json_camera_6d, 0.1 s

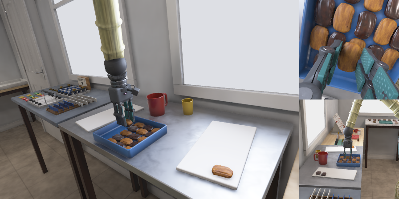R -102 83 797, 13 94 33, -65 33 -68, 35. Base. Camera 391, -12 -94 -32
{"arm": {"position": [-0.102, 0.083, 0.797], "rotation": [0.746, 0.127, -0.653, -0.653, 0.326, -0.683], "gripper": 0.035}, "base": [0.000, 0.000, 0.000]}

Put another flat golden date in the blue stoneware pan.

{"arm": {"position": [-0.133, 0.080, 0.822], "rotation": [0.741, 0.135, -0.658, -0.660, 0.325, -0.677], "gripper": 0.034}, "base": [0.000, 0.000, 0.000]}
